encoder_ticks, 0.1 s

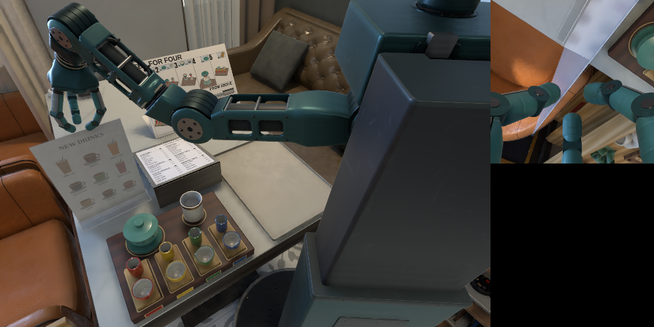R joints -80 73 60 -16 -94 -140, 189 634 331, -17 20 -97, -77 -63 0, 25, tips 0 -21 153, 18 10 153, -18 10 153. Torso joints 579. Base. Camera -340 218 726, 72 2 -69, 4 -100 2
1134,2883,2732,1868,982,453,25,0,-21,153,18,10,153,-18,10,153,579,0,0,2048

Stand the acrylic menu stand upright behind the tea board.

1131,2868,2727,1866,1001,461,26,0,-22,152,19,10,153,-18,11,153,579,0,0,2048
